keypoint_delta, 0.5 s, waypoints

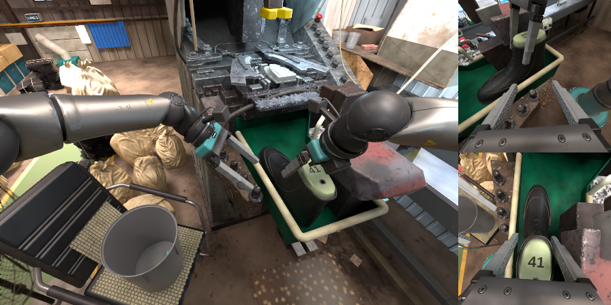R 174 354 324, -12 91 40, 96 0 29, 70. L 52 353 317, 75 64 -17, -25 3 -97, 74. Camera 1347, 0 68 74, 100 0 0

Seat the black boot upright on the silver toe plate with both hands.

R500506500518500505482500495 L488493453561456545507452563
